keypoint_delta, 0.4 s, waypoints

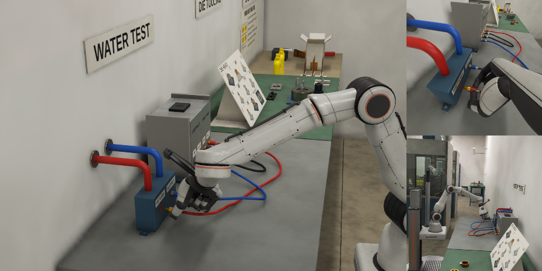R -91 734 1309, -50 86 8, 29 9 95, 0, tips 25 51 154, 26 82 156, 9 64 89, -14 61 79, -31 59 72. Base. Camera 777, -1 35 94, 100 2 0

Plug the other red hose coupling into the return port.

R498499501502501503499500495t502516492i502486492m500500500r500500500l501500500 B500500500
